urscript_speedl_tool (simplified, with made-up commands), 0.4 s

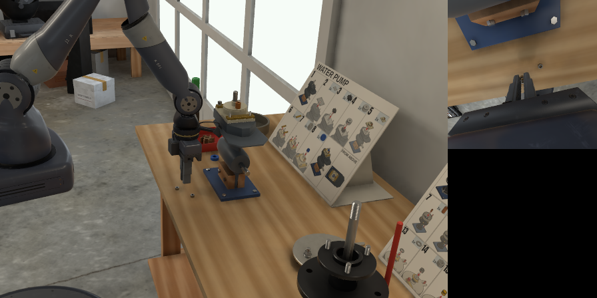R -74 663 1194, -1 100 0, 37 0 -93, 9. Base. Camera 700, 2 43 90, 100 -4 0

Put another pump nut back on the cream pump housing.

speedl(in_tool([-0.069, -0.008, -0.228, 0.00, -0.01, -1.61]), a=5)
rq_move(255)
set_base([0.000, 0.000, 0.000])
